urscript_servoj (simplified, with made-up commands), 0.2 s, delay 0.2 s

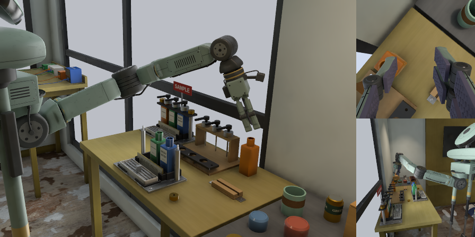R joints 14 106 74 62 88 88 -13, 680 -533 199, 16 -38 -91, -92 -40 1, 46. Torso joints 563. Camera -271 -987 545, 75 59 -32, 62 -78 2
servoj([0.2469, 1.8559, 1.2844, 1.0884, 1.5333, 1.5311, -0.2312])
rq_move(156)
set_torso([0.563])

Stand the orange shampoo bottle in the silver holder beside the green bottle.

servoj([0.4603, 1.8582, 1.3623, 0.7343, 1.5957, 1.4888, -0.1628])
